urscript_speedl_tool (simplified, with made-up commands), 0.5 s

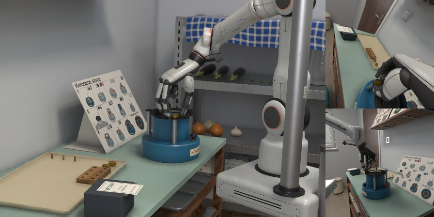R 56 415 1870, -1 100 -1, -95 -1 -31, 28, tips 22 42 177, 33 92 178, 9 92 178, -14 57 93, -30 56 84. Base. Camera 607, 0 21 98, 100 -2 0

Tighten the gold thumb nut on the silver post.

speedl(in_tool([-0.001, -0.001, 0.003, 0.00, 0.00, 0.17]), a=5)
rq_move(245)
set_thumb([0.000, 0.015, -0.001])
set_index([0.000, -0.014, 0.001])
set_middle([0.000, -0.013, 0.000])
set_ring([0.000, 0.000, 0.002])
set_little([0.000, 0.000, 0.000])
set_base([0.000, 0.000, 0.000])
